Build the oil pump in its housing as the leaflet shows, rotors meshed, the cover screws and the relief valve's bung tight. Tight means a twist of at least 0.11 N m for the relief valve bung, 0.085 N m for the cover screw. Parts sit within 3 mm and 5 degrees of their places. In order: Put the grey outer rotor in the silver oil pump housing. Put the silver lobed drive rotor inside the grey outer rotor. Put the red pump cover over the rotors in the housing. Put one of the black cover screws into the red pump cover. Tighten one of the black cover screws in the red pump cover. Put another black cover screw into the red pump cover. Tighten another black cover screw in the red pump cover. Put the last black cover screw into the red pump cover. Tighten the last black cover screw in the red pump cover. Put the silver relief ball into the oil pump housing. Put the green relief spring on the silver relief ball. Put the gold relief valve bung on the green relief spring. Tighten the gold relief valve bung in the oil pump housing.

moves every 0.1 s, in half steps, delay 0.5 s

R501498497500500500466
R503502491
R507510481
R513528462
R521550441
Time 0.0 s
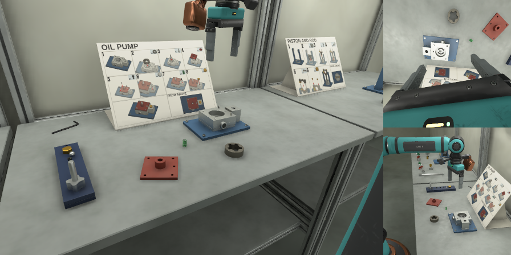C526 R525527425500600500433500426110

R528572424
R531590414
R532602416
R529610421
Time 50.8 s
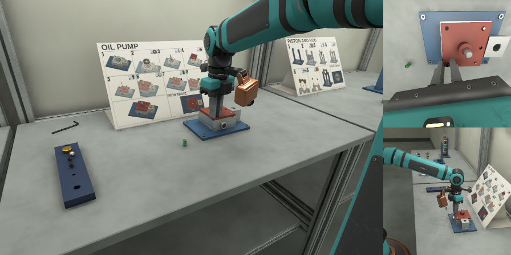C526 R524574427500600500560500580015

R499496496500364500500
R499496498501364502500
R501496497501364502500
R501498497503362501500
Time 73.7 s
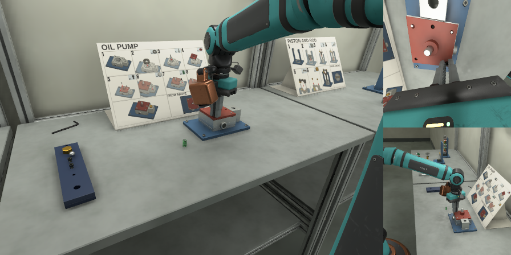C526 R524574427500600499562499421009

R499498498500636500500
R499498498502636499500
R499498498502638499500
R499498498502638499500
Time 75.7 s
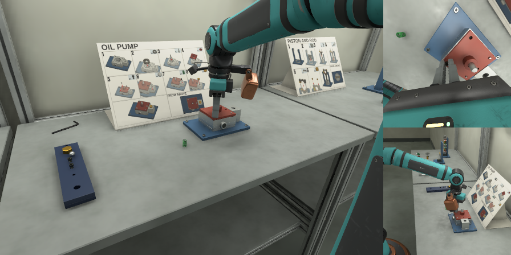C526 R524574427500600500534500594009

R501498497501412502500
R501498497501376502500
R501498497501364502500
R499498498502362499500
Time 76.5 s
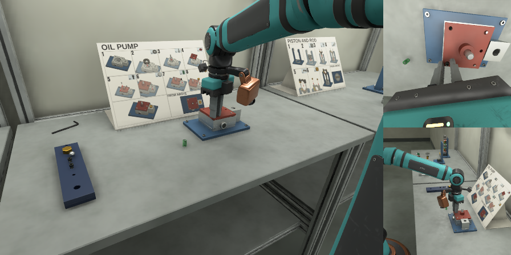C526 R524574427499600500551501586016

R499498498501364502500
R499498498501364502500
R501498497501362502500
R501498497502362499500
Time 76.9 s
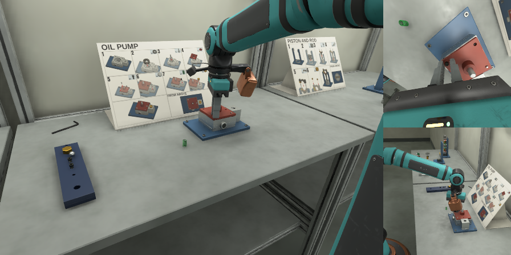C526 R524574427500600500470500596016

R501496497502362499500
R499496498500364500500
R499496498501364502500
R501498497501364502500
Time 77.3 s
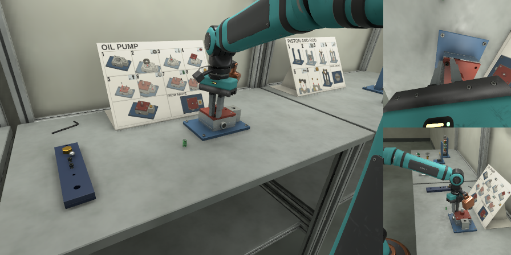C526 R524574427499600499410500543016

R501498497501364502500
R501498497500364500500
R499498498500362500500
R499498498500362500500
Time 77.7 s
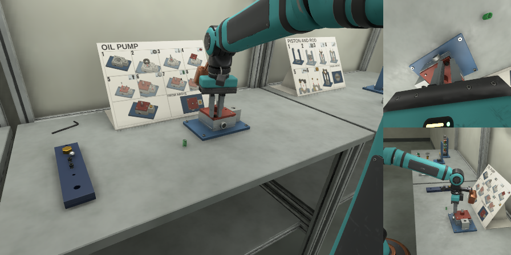C526 R524574427500600500408500462016

R499498498500362500500
R501496497500364500500
R501496497500364500500
R501496497500364500500
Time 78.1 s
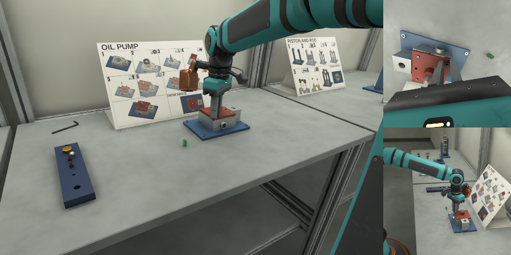C526 R524574427500600500466500406016

R499498498500362500500
R499498498500362500500
R499498498500370500500
R501498497500410500500
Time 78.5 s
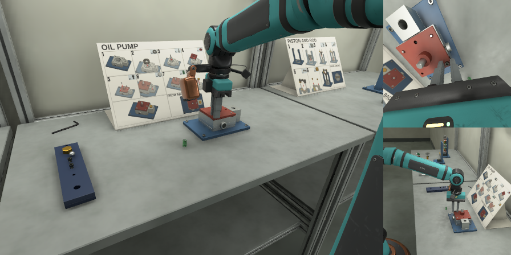C526 R524574427500600500547500412016

R501498497500454500500
hold
hold
hold
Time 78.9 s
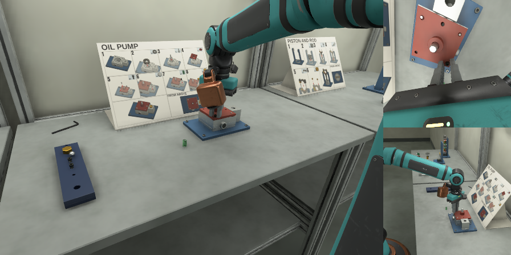C526 R524574427500600500597500476016

R499498498502500499484
hold
hold
hold
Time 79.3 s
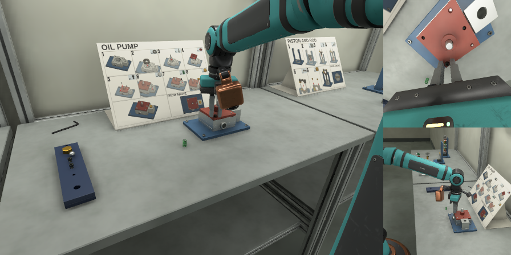C526 R524574427500600500600500505016

R499498498500504500500
R499498498500516500500
R499498498500534500500
R499498498500558500500
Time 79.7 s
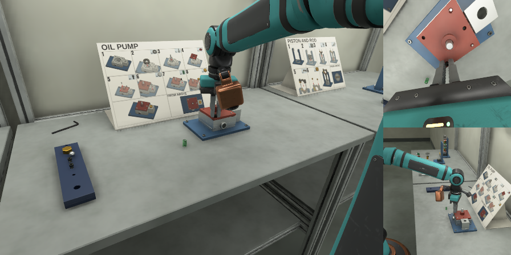C526 R524574427500600500600500505009

R499498498500578500500
R499496498500598500500
R499496498500612500500
R499496498501620502500
R499496498501624502500
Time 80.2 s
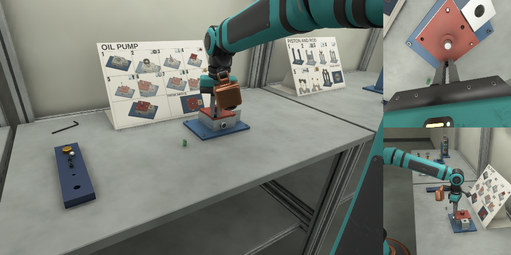C526 R524574427500600500600500493009

R499496498501624502500
R499496498500624500500
R499496498500624500500
R499496498500624500500
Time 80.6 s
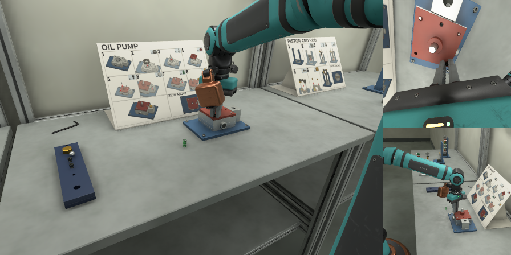C526 R524574427501600499579499438009

R499496498502624499500
R499496498502624499500
R499496498502624499500
R499496498502624499500
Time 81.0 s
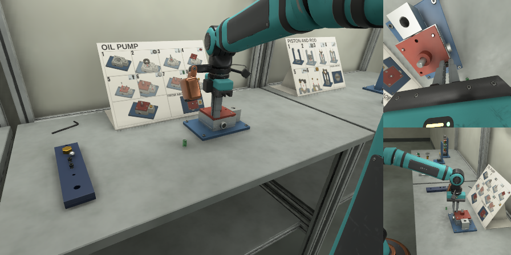C526 R524574427500600499515499401009

R499496498502624499500
R499496498502624499500
R499496498500624500500
R499496498500620500500
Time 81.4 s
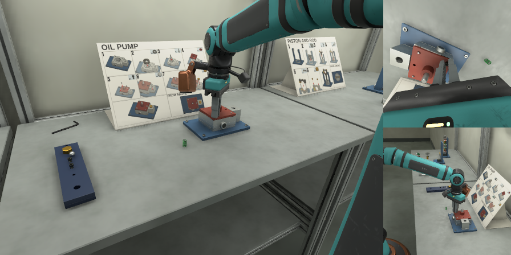C526 R524574427500600499443499418009

R499498498500496500500
hold
hold
hold
